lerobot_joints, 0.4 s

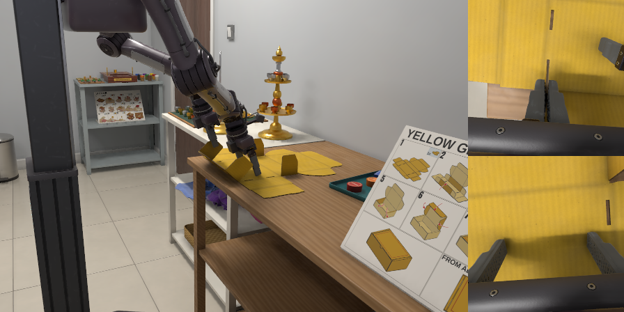R joints 25 -2 -60 53 -5 -57 64, 494 51 17, 36 -1 -93, -1 -100 0, 99. L joints 17 44 -55 96 -37 -51 93, 428 193 71, 32 0 -95, -1 -100 -1, 3. Torso joints 925. Base. Camera -161 -1137 456, 43 86 -28, 90 -44 2
{"right_j1.pos": 25.0, "right_j2.pos": -2.0, "right_j3.pos": -59.6, "right_j4.pos": 53.0, "right_j5.pos": -4.6, "right_j6.pos": -57.1, "right_j7.pos": 64.1, "right_grip.pos": 90, "left_j1.pos": 17.2, "left_j2.pos": 44.4, "left_j3.pos": -54.6, "left_j4.pos": 96.4, "left_j5.pos": -37.5, "left_j6.pos": -51.1, "left_j7.pos": 93.2, "left_grip.pos": 3, "t1.pos": 924.9, "forward.pos": 0.0, "left.pos": 0.0, "turn_left.pos": 0.0}

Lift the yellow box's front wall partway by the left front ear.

{"right_j1.pos": 25.3, "right_j2.pos": -3.0, "right_j3.pos": -60.1, "right_j4.pos": 50.4, "right_j5.pos": -4.7, "right_j6.pos": -56.8, "right_j7.pos": 63.8, "right_grip.pos": 91, "left_j1.pos": 20.8, "left_j2.pos": 39.2, "left_j3.pos": -51.5, "left_j4.pos": 88.4, "left_j5.pos": -46.5, "left_j6.pos": -49.4, "left_j7.pos": 95.7, "left_grip.pos": 33, "t1.pos": 922.7, "forward.pos": 0.1, "left.pos": -0.1, "turn_left.pos": 0.0}
